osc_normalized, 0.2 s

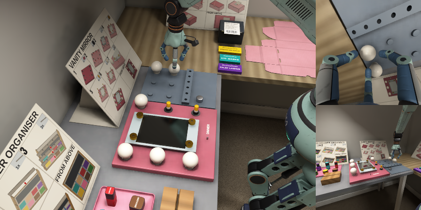R 516 -266 79, 0 -1 -100, 78 63 -1, 56, tips 0 -36 146, 31 19 147, -31 18 146. Base. Camera 407 822 841, 12 -72 -68, -99 -17 1

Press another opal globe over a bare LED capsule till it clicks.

[-0.002, -0.006, -0.007, 0.005, 0.000, -0.007, 0.21, 0.000, 0.000, 0.000, 0.000, 0.000, 0.000, 0.000, 0.000, 0.000, 0.000, 0.000, 0.000]
